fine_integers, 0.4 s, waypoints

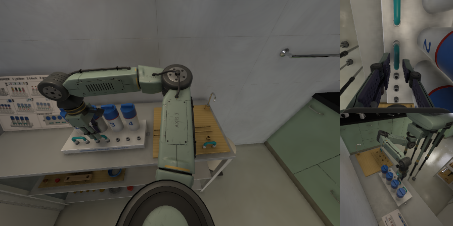R 571 305 113, 1 -1 -100, 100 0 1, 24. Base. Head -5 45. Camera 237 -7 547, 71 -6 -71, -9 -100 0
57099,30459,11343,22169,22133,-17,2410,0,0,0,-868,7843

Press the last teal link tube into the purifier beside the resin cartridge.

56232,23194,14269,22159,22122,-28,2882,-3,-7,-1,-864,7843
